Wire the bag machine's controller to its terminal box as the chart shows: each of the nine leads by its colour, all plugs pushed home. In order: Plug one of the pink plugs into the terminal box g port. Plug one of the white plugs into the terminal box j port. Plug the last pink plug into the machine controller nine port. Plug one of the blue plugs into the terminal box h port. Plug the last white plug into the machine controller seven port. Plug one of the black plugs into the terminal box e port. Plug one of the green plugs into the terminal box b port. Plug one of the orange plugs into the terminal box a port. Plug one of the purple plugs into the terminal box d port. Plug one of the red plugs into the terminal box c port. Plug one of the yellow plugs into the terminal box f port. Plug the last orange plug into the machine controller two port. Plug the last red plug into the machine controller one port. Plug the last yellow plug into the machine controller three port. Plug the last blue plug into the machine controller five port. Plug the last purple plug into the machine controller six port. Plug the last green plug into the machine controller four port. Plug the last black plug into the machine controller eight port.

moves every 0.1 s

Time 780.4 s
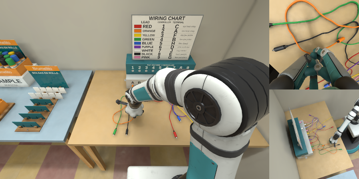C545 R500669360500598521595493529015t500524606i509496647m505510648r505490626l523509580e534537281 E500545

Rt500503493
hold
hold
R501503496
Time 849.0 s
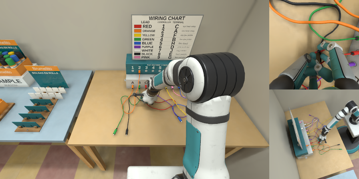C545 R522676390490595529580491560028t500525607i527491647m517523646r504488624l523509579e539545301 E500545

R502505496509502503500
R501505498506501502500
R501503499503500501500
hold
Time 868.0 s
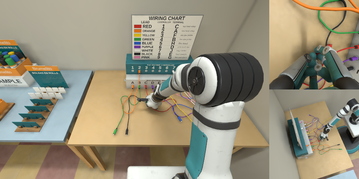C545 R527677385486593535578489562019t500525606i516494647m509513646r504489624l523509579e542542296 E500545

Ri506498500m504505500
Rt500503494i506498500m504505500
Rt500503494i506498499m504505500
Ri506499500m505506500
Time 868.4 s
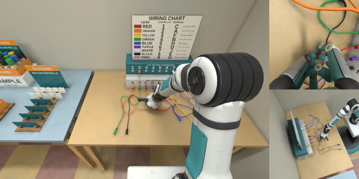C545 R527677385486593535578489562024t500525605i523492647m513519646r504489624l523510579e542542296 E500545

Rt500503494m503504500
hold
Rt500503494
Rt500503495
hold
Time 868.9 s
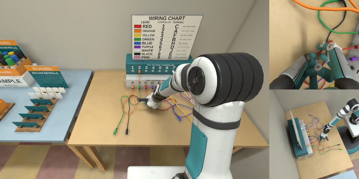C545 R527677385486593535578489562027t500524606i527491647m516523646r504489624l523509579e542542296 E500545

R500499500
R497498504500499500500
R495497507499498499500
R495499508
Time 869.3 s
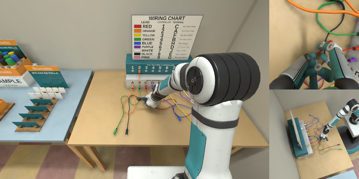C545 R525677387486593534577488563027t500525606i527491647m516523646r504489624l523509579e542543298 E500545

R496501506
R499501503t500503494
hold
R501499499t500503494
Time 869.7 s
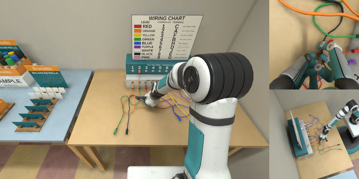C545 R524677388486593534577488563027t500525606i527491647m516523646r504489624l523509579e541543299 E500545

hold
hold
hold
Ri494502500m496495501
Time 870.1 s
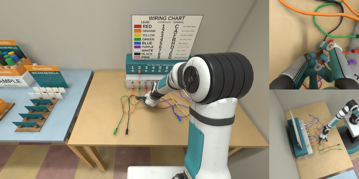C545 R524677388486593534577488563027t500524607i527491647m516523646r504488624l523509578e541543299 E500545

hold
Rt500504493i493502500m496495501
Ri494502499m496495499
Rt500503494
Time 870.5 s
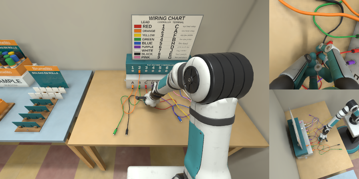C545 R524677388486593534577488563023t500525605i521493647m513518648r504489624l523509579e541543299 E500545

Rt500503494
Rt500503494
hold
hold
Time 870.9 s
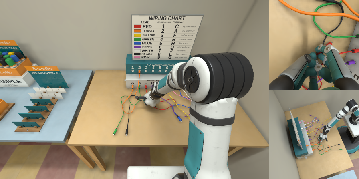C545 R524677388486593534577488563021t500525607i518494647m511515647r504489624l523509579e541543299 E500545

R502499496
R504499493
R504499492
R504499492499500500500
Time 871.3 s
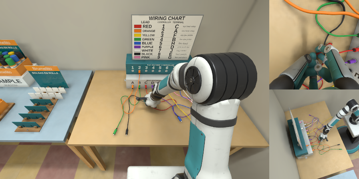C545 R525677386486593534577488563021t500525605i518494647m511515647r504489624l523509579e541543298 E500545

R503499495t500503494
hold
Rt500503494
hold
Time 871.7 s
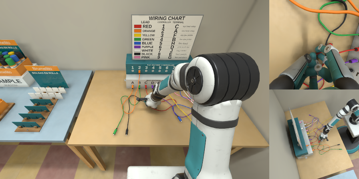C545 R526677385486593533577489563021t500524607i518494647m511515647r504488624l523509579e542542297 E500545

Rt500503494
Rt500503494
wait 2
Ri506498500m504505499
hold
Rt500503494i507498500m504506500
